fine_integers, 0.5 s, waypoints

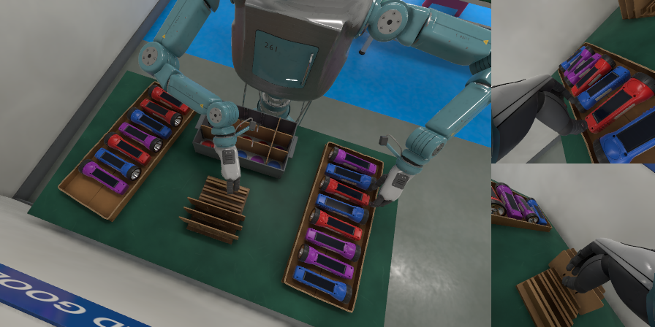R 560 -17 904, 24 10 -97, 87 41 26, 13, tips 15 33 124, 21 61 125, 4 61 125. L 434 420 885, 0 -1 -100, -100 3 0, 27, tips 15 -18 124, 15 -76 125, 6 -44 74. Base. Camera 776 65 1642, -37 -8 -93, -33 94 5
55981,-1723,90420,15935,25160,3198,1314,1535,3268,12391,2080,6070,12510,385,6095,12487,43415,41989,88457,21796,-22556,124,2734,1497,-1770,12418,1533,-7636,12507,643,-4371,7392,0,0,0

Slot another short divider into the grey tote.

63685,-4362,90111,20453,20991,2956,1280,1547,3241,12396,2078,6000,12513,389,6024,12492,43424,42000,88442,21793,-22555,129,2686,1509,-1756,12419,1537,-7644,12505,640,-4370,7374,-9,2,0
